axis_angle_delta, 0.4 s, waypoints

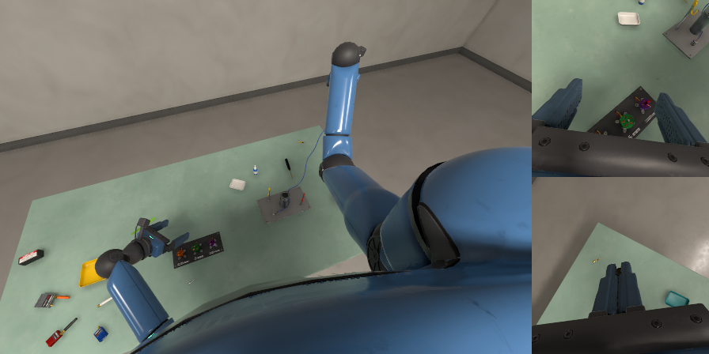R 656 -538 480, 35 -45 -82, -78 -62 0, 6. L 453 212 201, 49 -56 -67, -76 -65 0, 94. Base. Camera 98 -23 944, 52 -19 -83, -34 -94 0

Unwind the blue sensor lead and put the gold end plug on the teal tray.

right position: -10.8 -12.3 -0.2; rotation: 0.02 -0.01 -1.00 14.5; gripper: 0.0
left position: 0.0 -0.1 0.0; rotation: 0.71 -0.70 0.07 0.1
base: 0.0 0.0 0.0
